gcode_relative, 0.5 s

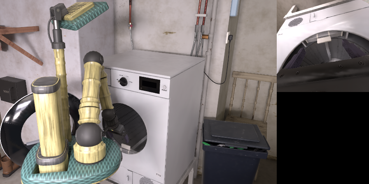R 218 356 730, 28 32 -90, -76 65 0, 110. Camera 122 -965 1499, 15 93 -33, 99 -15 2

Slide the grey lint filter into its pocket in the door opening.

M2
